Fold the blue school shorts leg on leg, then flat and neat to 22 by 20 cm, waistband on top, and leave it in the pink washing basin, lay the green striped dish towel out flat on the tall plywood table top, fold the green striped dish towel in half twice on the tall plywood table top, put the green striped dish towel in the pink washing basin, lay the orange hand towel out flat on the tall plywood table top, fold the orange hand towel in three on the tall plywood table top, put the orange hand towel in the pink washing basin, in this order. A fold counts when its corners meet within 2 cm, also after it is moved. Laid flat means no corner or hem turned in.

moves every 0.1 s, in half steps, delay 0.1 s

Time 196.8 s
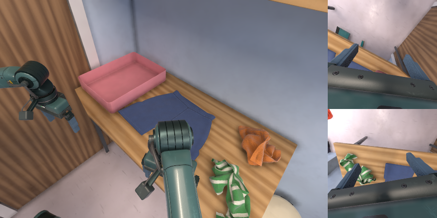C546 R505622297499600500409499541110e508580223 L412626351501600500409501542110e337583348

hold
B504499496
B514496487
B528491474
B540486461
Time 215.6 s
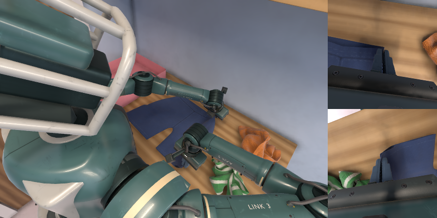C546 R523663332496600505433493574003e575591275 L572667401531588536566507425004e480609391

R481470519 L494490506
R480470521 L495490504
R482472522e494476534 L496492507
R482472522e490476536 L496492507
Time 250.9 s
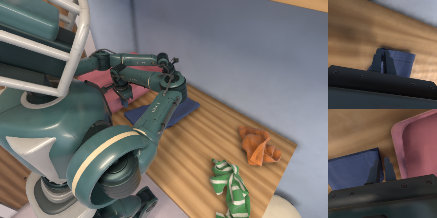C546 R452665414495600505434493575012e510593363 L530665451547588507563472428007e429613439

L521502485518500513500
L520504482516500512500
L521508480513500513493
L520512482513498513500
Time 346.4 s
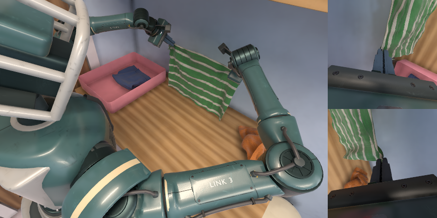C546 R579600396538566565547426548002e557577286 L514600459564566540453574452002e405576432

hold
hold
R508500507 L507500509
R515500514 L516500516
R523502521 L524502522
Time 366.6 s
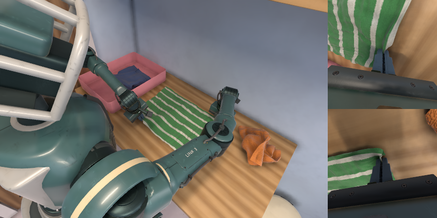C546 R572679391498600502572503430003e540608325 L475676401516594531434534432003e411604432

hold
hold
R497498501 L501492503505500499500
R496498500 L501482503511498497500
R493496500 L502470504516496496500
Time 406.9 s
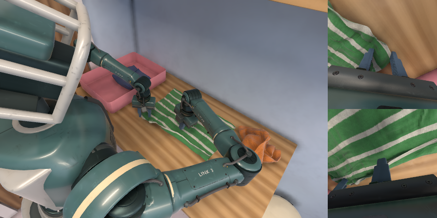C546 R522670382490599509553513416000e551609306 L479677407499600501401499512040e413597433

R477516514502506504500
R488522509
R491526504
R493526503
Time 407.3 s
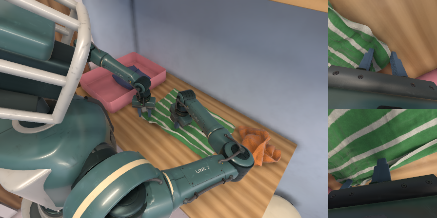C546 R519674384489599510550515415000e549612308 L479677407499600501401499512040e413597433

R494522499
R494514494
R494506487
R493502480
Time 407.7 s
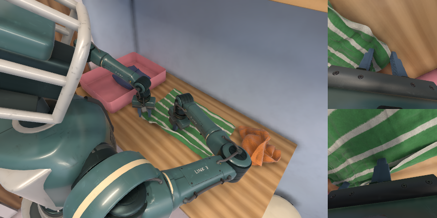C546 R517677383489599510550515415000e549613308 L479677407499600501401499512040e413597433

R492502474
R493502473
R497502475
R503502476
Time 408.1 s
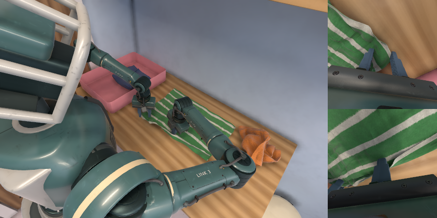C546 R516678378489599510550515415000e551614303 L479677407499600501401499512040e413597433

R507502476
R511500474
R516500473
R520500470
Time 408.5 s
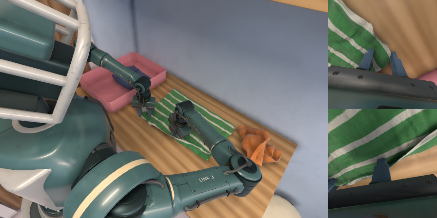C546 R518678372489599510550515415000e553614298 L479677407499600501401499512040e413597433

R522500471
R521500477
R514500485
R507500492
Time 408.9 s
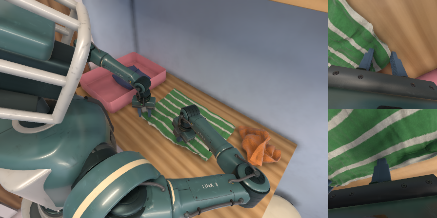C546 R522678367489599510550515415000e555613292 L479677407499600501401499512040e413597433

hold
hold
hold
R501490498500500500510 L498494499
R502480497500500500514 L498484499
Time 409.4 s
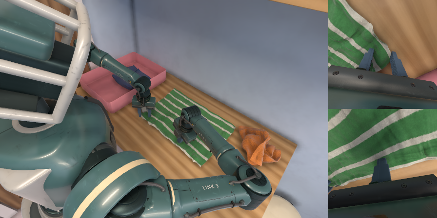C546 R522677367489599510550515415000e555613291 L478677407498600501401498512039e413596433

R500468496501498498500 L500470500497502501500
R498462496499494497515 L501462503496504502503
R495460497496490495500 L503458507495508504500
R491462499497486493512 L504458512492510505500
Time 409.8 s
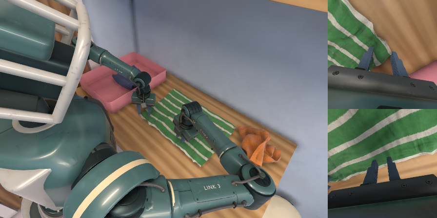C546 R522670366490599509554513417024e556609292 L479670407497600499401497515042e412593433

R488464500495484492500 L503460518492510505500
R486466501495486492507 L504462521492510505503
R487470502497488493500 L504470521492510505500
R489478503498490496500 L504478516493508503500
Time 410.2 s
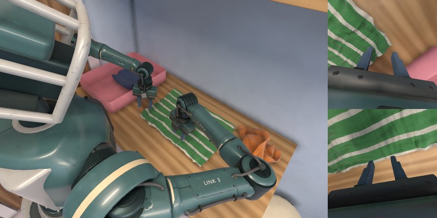C546 R519662366495600506563508423040e556605296 L479662412493600493403495523045e412590433

L503488511
hold
L500500500
hold
B500500499
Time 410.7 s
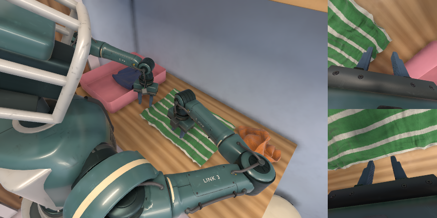C546 R519661367495600505565507424040e555604297 L480660413493599492403495525045e412590433

B502499490
B506496473
B511494455
B514492443
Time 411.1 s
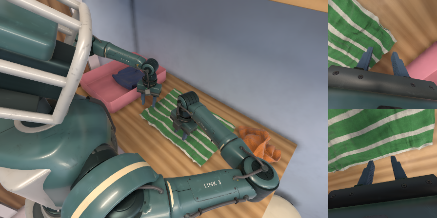C546 R525661361495600505559507420040e557604289 L490660410492599493405495531045e423590435

R500500500 B514492440
B512492445
B509494459
B505497477
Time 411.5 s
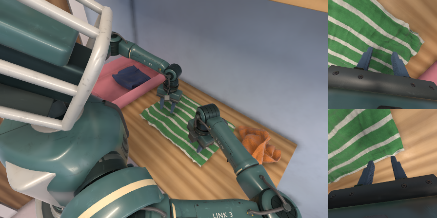C546 R538661347496600506546507411040e558604271 L511660401491599494411495546045e449590436

hold
hold
hold
hold
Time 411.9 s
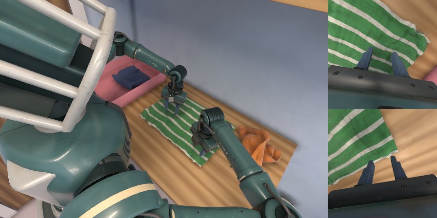C546 R539661346496600506545507411040e558604270 L512660400491599494412495547045e451590436

R499500502 L502500501
R492502509500498500500 L512504507500502500500
R483506520498494499500 L527508514501506498497
R471514534498490499500 L547514523502510497500
R460518544498486499497 L562518533502512497496
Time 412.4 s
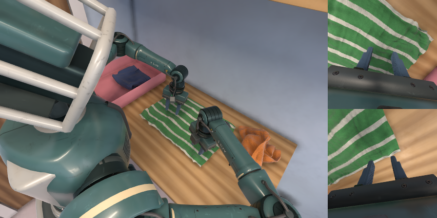C546 R537662349496600505547506412040e558605275 L516661402491599495413495549042e455591435

R457518549498484496500 L569520537503512495500
R456518550498484496497 L571520538503514495500
R454516549498486499500 L571518538501514494500
R455518552498486499500 L571518538501514494496
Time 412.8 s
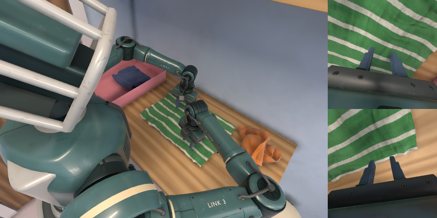C546 R527666359498600503557504418036e555607289 L531665409494600497418497557040e464595429

R456518550499484497500 L571520538503514495500
R456518550499484497500 L569520537503514495500
R454518549498486499500 L572518536503514495500
R457516549497486498497 L570518535503512495497
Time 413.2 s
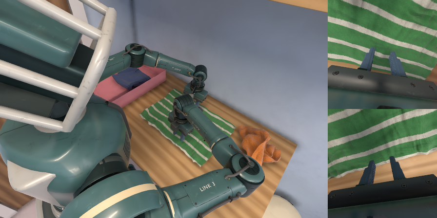C546 R518670370499600501566502425036e548609302 L545669417497600498424499565036e475599420

R466514538498488499500 L555514528503510495500
R477510526499492497500 L537510520503508495500
R487504513501496498500 L519504511
hold
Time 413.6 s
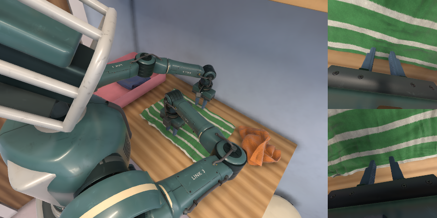C546 R511672377500600500571500430033e544610310 L556672422500600500429500570033e483602411

L502500501
hold
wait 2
R500506500 L500506500
R500514500 L499512502
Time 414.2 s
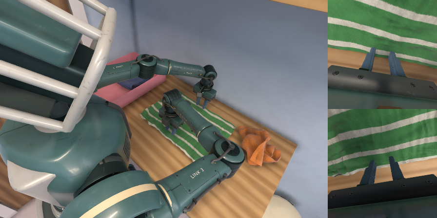C546 R511672377500600500571500430033e544610310 L556672422500600500429500570033e483603411

R500520500 L499516502
R500520500 L500516500
R498520499499500502500 L498516499
R497516501 L499514502
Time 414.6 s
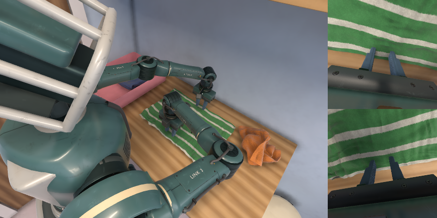C546 R511676377500600500571500430033e543612310 L556675422500600500429500570033e483604410

R499510502 L499508502
hold
L500500500
hold
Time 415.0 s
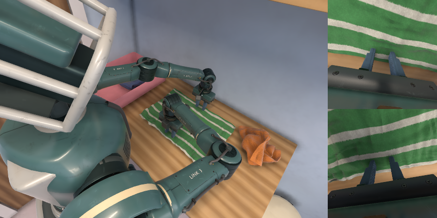C546 R511678377499600500571500430033e543613310 L556677423500600500429500570033e483605410

hold
R500502500 L500502500
R500506500 L500506500
R500508500 L500508500
R500506500 L500508500
R500506500
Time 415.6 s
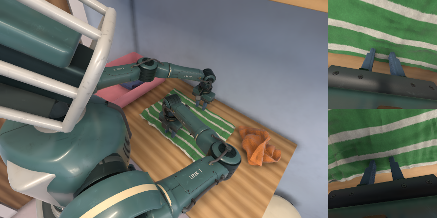C546 R511679377500600500571500430033e543614310 L556677423501600500429500570033e484605409

R500508500
R500508500
hold
L498508499501500503500
hold
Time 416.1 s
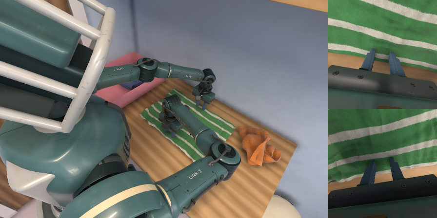C546 R511679377500600500571500430033e542614310 L556677423500600500429500570033e484605409

L500506500
hold
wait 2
R500506500
R500506500500500500493 L498508499500500500493
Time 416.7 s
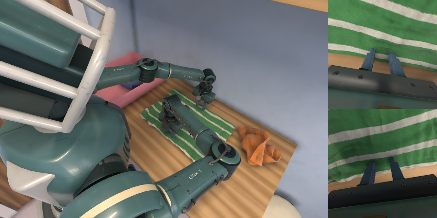C546 R511679377500600500571500430033e542614310 L556677423500600500429500570033e484605409

hold
hold
L499506502
R500506500500500500496 L499506502501500503495
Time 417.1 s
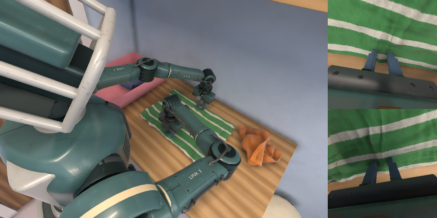C546 R511679377500600500571500430026e542614310 L556677422501600500429500570026e484605409

hold
L497508501
hold
R501508498500500500493 L497508501500500500495
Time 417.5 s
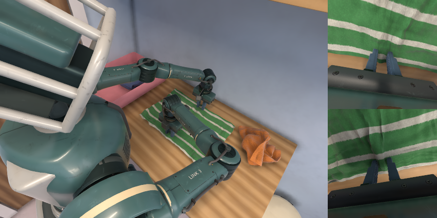C546 R511679377500600500571500430022e542614310 L556677423500600500429500570022e484605409

hold
R501506498
hold
R500508500499500502496 L497508501501500503494
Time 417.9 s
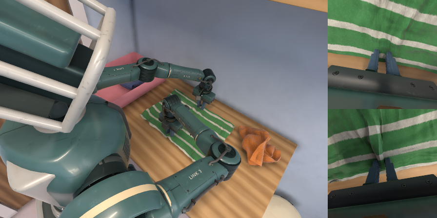C546 R511679377500600500571500430016e543614310 L556677422501600500429500570017e484605409

hold
R500506500 L499508502
hold
R500506500500500500496 L499508502500500500497
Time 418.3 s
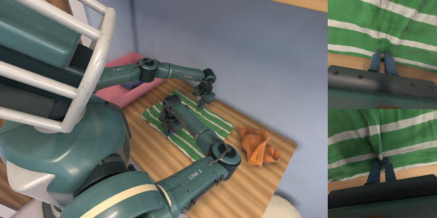C546 R511679377499600500571500430012e543614310 L556677422500600500429500570011e484605409

hold
hold
R500508500500500500503
R500508500500500500497 L496508502499500502497
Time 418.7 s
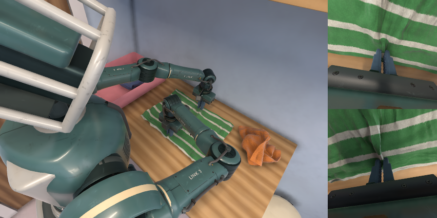C546 R511679377500600500572500430007e543614310 L556677422501600500429500570007e484605409

hold
R501506498 L499506502502500501504
L499508502
L499508502500500500495
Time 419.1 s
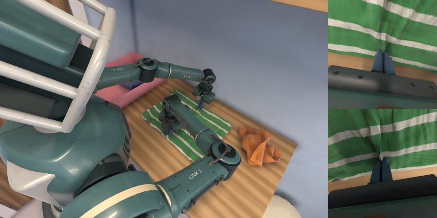C546 R511679377500600500572500430003e543614310 L556677423500600501429500570003e484605409

hold
R501508498498500499490
hold
hold
